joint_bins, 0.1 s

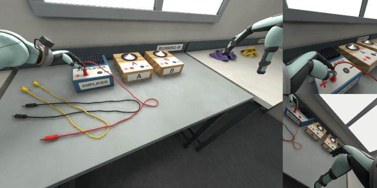R joints 22 107 48 111 144 -121 78, 431 -359 260, 0 0 -100, 100 0 0, 81, tips 13 -10 103, 18 89 104, 3 90 105. L joints 101 60 -66 83 104 -47 74, 708 79 108, -1 -71 -71, -100 1 0, 0, tips 13 -31 104, 15 -45 105, 5 -38 53. Torso joints 102. Base. Head -17 25. Camera 257 -26 359, 67 -27 -69, -28 -96 10

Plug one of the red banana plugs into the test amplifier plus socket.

128 128 128 128 128 128 128 255 128 128 128 128 128 128 128 128 128 128 128 128 128 128 128 128 11 128 137 130 127 119 130 128 128 130 128 128 128 128 128 128
